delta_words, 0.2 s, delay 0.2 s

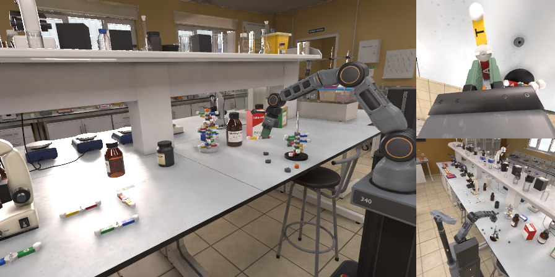R 286 319 1213, -27 96 12, 42 0 91, 17. Base. Camera 1369, -1 26 97, 100 5 0

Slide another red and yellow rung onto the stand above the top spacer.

R right 73 up 85 away 25 tipnear 1 ccw 28 tipright 5 close 17 B500500500
